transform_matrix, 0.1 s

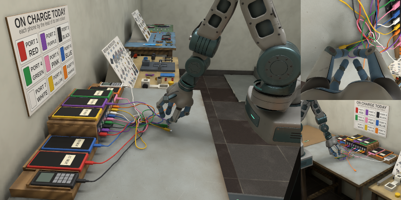R 460 -7 56, 35 -24 -91, 11 -95 30, 26, tips 0 -23 158, 23 0 158, 0 22 158, -23 0 157. Base. Camera 432 862 530, 11 -90 -42, -99 -12 0
matrix: 0.932 0.111 0.345 0.460 0.203 -0.948 -0.244 -0.007 0.300 0.297 -0.906 0.056; gripper: 0.026; thumb: 0.000 -0.023 0.158; index: 0.023 0.000 0.158; middle: 0.000 0.022 0.158; ring: -0.023 0.000 0.157
base: 0.000 0.000 0.000

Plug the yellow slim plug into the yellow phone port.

matrix: 0.935 0.100 0.340 0.469 0.192 -0.949 -0.250 0.006 0.298 0.299 -0.907 0.041; gripper: 0.027
